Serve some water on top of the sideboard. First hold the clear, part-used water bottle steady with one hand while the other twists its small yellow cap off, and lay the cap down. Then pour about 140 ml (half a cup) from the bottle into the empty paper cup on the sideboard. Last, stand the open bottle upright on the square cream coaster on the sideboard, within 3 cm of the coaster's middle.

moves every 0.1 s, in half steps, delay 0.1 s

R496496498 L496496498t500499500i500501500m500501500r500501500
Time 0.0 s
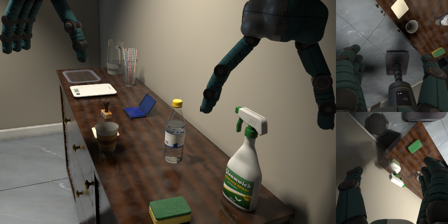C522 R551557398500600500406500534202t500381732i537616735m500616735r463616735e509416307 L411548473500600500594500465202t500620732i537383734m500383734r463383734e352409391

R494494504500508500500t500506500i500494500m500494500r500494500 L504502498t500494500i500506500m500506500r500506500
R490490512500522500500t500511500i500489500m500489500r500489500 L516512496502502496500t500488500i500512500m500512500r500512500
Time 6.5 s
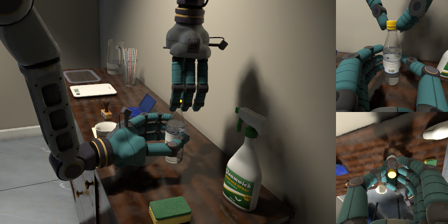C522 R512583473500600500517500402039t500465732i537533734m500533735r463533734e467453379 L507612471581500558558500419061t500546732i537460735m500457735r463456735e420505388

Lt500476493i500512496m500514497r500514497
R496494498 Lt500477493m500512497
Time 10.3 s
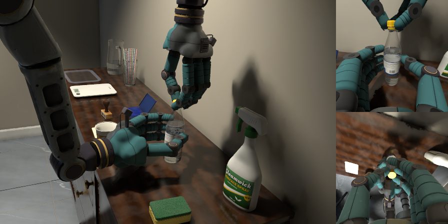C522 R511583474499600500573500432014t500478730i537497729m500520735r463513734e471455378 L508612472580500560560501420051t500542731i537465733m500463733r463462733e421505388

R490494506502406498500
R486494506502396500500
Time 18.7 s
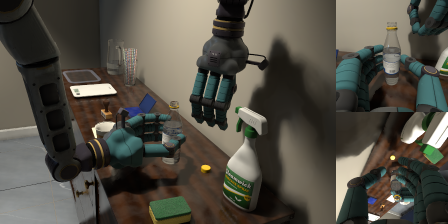C522 R538582457500600501447501415040t500465732i537532734m500533735r463533735e513466349 L505612470581500558558500419052t500541731i537462734m500461734r463461734e420505389

R496408498
R496424498
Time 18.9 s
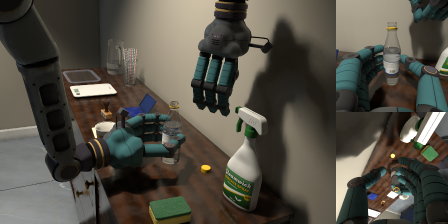C522 R538574457500600501447501415040t500465732i537532734m500533735r463533735e513464349 L505612470581500558558500419052t500541731i537463734m500461734r463461734e420505389

R496444498
R496464500
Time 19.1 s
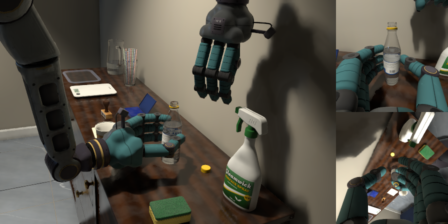C522 R538566457500600501447501415040t500465732i537532734m500533735r463533735e512460348 L505612470581500558558500419051t500541731i537463734m500461734r463461734e420505389

R496482500
R498492498500500500500
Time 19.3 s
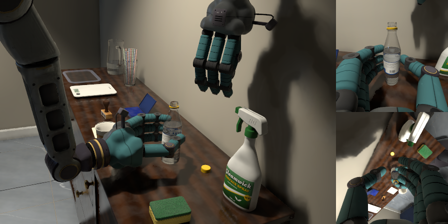C522 R538562457500600500447500415040t500465732i537532734m500533735r463533735e511458349 L505612470581500558558500419051t500541731i537463734m500461734r463461734e420505389

hold
hold
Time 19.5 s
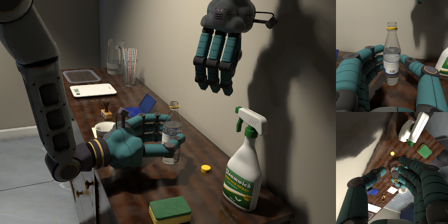C522 R538562457500600500447500415040t500465732i537532734m500533735r463533735e511458348 L505612470581500558558500419051t500541731i537463734m500461734r463462734e420504389

L498478500
L496456500
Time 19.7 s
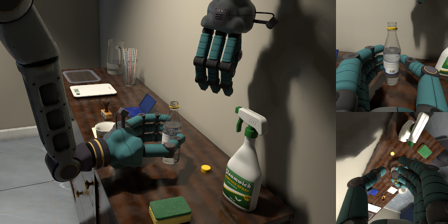C522 R538562457500600500447500415040t500465732i537532734m500533735r463533735e511458348 L505612470581500558558500419051t500541731i537463734m500461734r463461734e420504389

L494432502e504448500
Re496518512 L488420504502502500500e504434498
